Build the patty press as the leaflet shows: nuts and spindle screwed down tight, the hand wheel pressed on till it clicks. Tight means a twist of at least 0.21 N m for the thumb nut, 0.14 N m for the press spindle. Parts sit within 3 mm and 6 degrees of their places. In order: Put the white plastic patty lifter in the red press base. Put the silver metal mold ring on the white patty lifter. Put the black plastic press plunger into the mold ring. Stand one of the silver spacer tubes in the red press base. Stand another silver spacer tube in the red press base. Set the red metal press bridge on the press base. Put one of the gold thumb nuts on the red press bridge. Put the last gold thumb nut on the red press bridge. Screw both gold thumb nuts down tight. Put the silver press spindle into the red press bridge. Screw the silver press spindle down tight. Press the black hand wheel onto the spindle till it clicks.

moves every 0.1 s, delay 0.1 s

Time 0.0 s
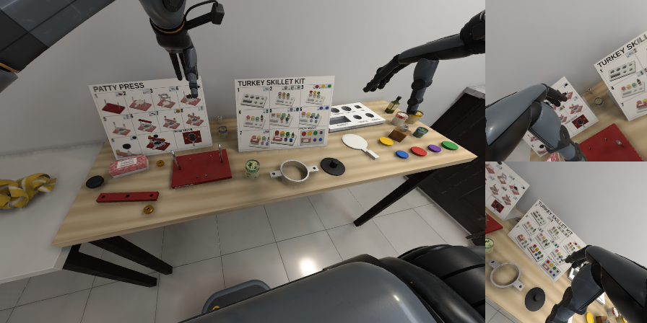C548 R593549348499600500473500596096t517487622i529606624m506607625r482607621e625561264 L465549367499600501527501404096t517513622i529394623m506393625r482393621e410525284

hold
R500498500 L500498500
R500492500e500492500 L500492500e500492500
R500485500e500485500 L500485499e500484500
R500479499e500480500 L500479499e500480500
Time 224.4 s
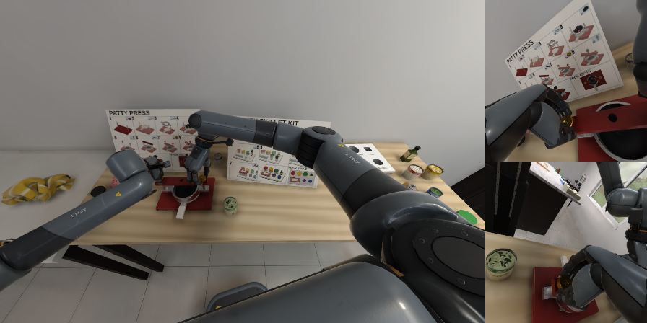C548 R461632346500600500436500423021t516528623i525566624m506565624r487540560e550571325 L418631345500600499535499406021t518473623i525435624m506434624r487459561e382581242

R500500498500541501500t503518495i499491498m500493498e538495497 L499499499501542500500t501483495i500506498m500509497r500499497
R500500499500542501500t503517495r500501499 L499499499501542500500
R500500499500542500500i499492498m500494498 L498500499501541500500
R500500498500541500500t503516496r500501499 L498500500501541500500t500485496i500506499m500509497r500499499
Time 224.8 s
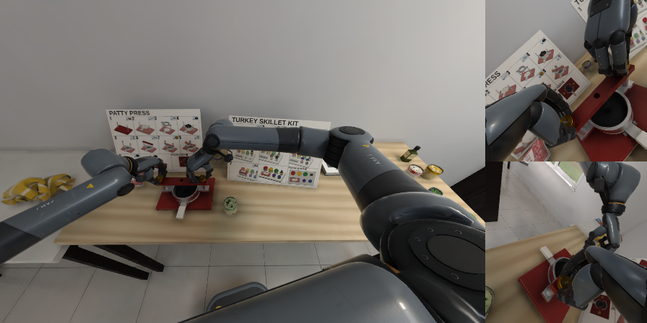C548 R461632346501600500403501476021t516528623i525566625m506566624r487541558e566569324 L418632344500600499473499404021t518472623i525435624m506434625r487459557e377570239

R499500498500541501500t503515496r500501499 L498500500501542500500
R499500499500541501500i499492498 L498499500501541500500t499484495i500507498
R499500499500541500500t503514496 L499500500500541500500
R499500499501542500500 L499500501500542500500
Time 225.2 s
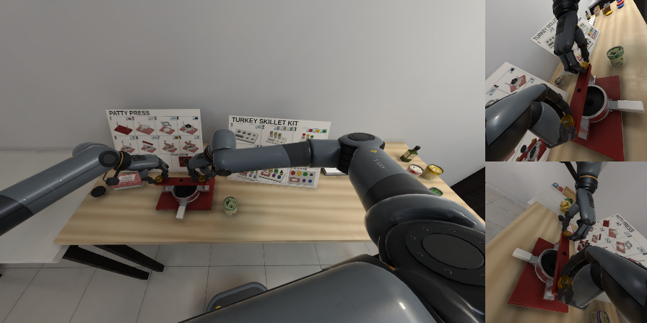C548 R461632346500600499407500537022t516528623i525566625m506566624r486543556e572574321 L417632344499600500422499437021t518472623i525434624m506434625r486458556e378567246

R499500499501542500500 L499500501500543500500
R499500500500542500500 L499500501501542500500
R499500500500542499500 L500501501501542500500t499483495m500510496r500499500
R499500500501542499500 L500501500500542501500i499508498m500511496
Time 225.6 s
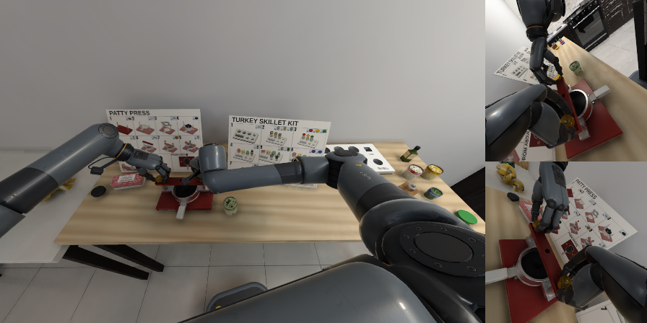C548 R461632346499600499454500589022t516528623i525566625m506566624r486543556e562587317 L417631344500600500400500504021t518472623i525434624m506434625r486458556e388571264

R499500500501532499500e471511497 L500501500500533501500
R500500500500515499500 L501501500499516500500
Rt503515496
L501501500
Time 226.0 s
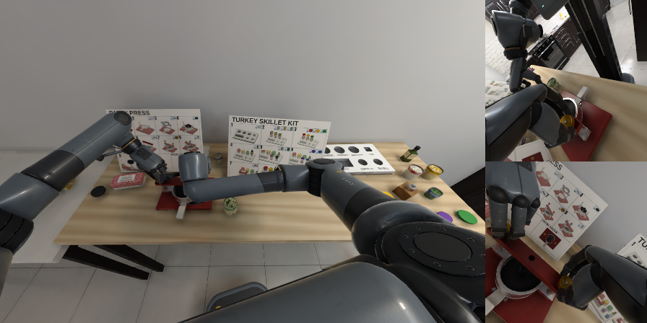C548 R461632346499600500489500599022t516528623i525566625m506566624r486543556e555590316 L416631344500600500408500540021t517472623i525435624m506434625r486457556e394571271

hold
Rt501508498i500496499m500497499 Lt500491498i500503499m500505498
Rt499500500i500499500m500499500 Lt501500500i500501500m500501500
Rt500499500i500501500m500501500 Lt500501500i500499500m500499500
Rt500498500i500502500m500502500 Lt500501500i500498500m500498500
R499500500500491500500t500498500i500502500m500502500 L500501501500491500500t500501500i500498500m500498500e494498493
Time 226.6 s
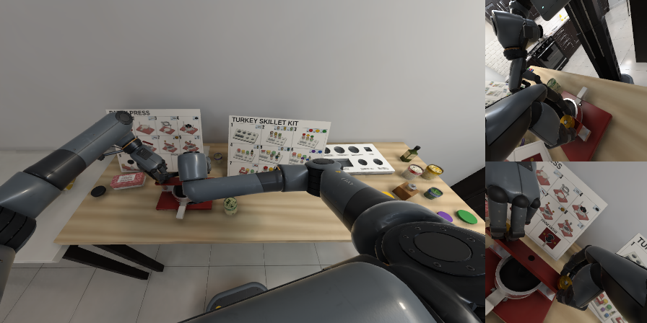C548 R461632346500600500489500599025t516526623i525568625m506567624r486543556e555590317 L417631344500600499408500540024t517474624i525434624m506432625r486457556e394571272

R500500500500474500500t500498500i500503500m500503500 L501500501500474500500t500502500i500497500m500497500
R501500499500463500500t500497500i500503500m500503500 L501499500500462500500t500503500i500497500m500497500
R501499499500459500500m500502500e531482504 L500499498500459500500m500497500
R501499499500458500500 L500499499500458499500i500501500m500497500
